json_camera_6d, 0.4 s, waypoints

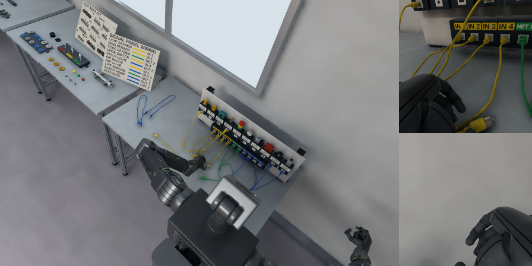R 628 389 1067, -25 -61 75, 97 -11 23, 14, tips 14 21 91, 14 59 92, 5 36 63, -8 34 55, -18 32 50. L 36 195 1587, 48 49 73, 3 82 -57, 13, tips 14 -21 90, 14 -58 92, 5 -37 63, -8 -34 55, -18 -33 50. Base. Camera 1390, 13 -60 -79
{"right": {"position": [0.628, 0.389, 1.067], "rotation": [0.058, -0.782, -0.621, 0.967, -0.112, 0.231], "gripper": 0.014, "thumb": [0.014, 0.021, 0.091], "index": [0.014, 0.059, 0.092], "middle": [0.005, 0.036, 0.063], "ring": [-0.008, 0.034, 0.055], "little": [-0.018, 0.032, 0.050]}, "left": {"position": [0.036, 0.195, 1.587], "rotation": [0.878, -0.290, -0.381, 0.025, 0.822, -0.569], "gripper": 0.013, "thumb": [0.014, -0.021, 0.090], "index": [0.014, -0.058, 0.092], "middle": [0.005, -0.037, 0.063], "ring": [-0.008, -0.034, 0.055], "little": [-0.018, -0.033, 0.050]}, "base": [0.000, 0.000, 0.000]}

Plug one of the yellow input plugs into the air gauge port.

{"right": {"position": [0.629, 0.389, 1.067], "rotation": [0.057, -0.783, -0.620, 0.967, -0.112, 0.231], "gripper": 0.014, "thumb": [0.014, 0.021, 0.090], "index": [0.014, 0.059, 0.092], "middle": [0.005, 0.037, 0.063], "ring": [-0.008, 0.034, 0.055], "little": [-0.018, 0.032, 0.049]}, "left": {"position": [0.048, 0.211, 1.604], "rotation": [0.877, -0.263, -0.403, -0.011, 0.827, -0.562], "gripper": 0.014, "thumb": [0.014, -0.021, 0.090], "index": [0.014, -0.058, 0.092], "middle": [0.005, -0.037, 0.063], "ring": [-0.008, -0.034, 0.055], "little": [-0.017, -0.033, 0.050]}, "base": [0.000, 0.000, 0.000]}
